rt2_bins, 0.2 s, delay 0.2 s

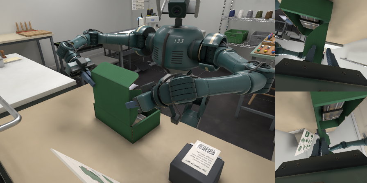R 536 -93 185, -3 85 -53, -100 -3 0, 5. L 544 138 184, -6 -85 -53, 100 -8 0, 36. Base. Camera 930 487 501, -67 -58 -47, -65 76 -1

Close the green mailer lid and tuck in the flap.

0 121 128 125 128 94 129 255 121 127 125 126 94 129 171 128 128 128
